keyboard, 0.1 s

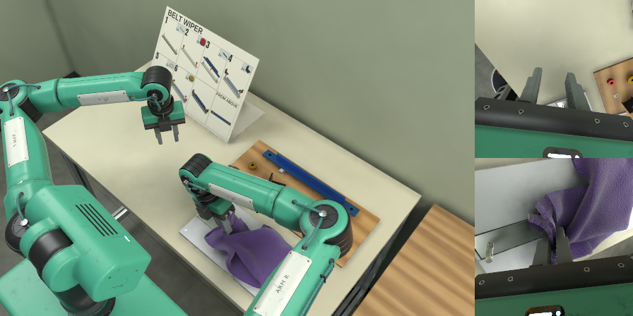R -47 1092 611, 32 91 -27, 68 -42 -60, 8. L -212 972 840, 0 100 0, 98 0 22, 36. Base. Camera 1131, -1 79 62, 100 1 0

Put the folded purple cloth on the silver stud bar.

R> a2 w2 x2
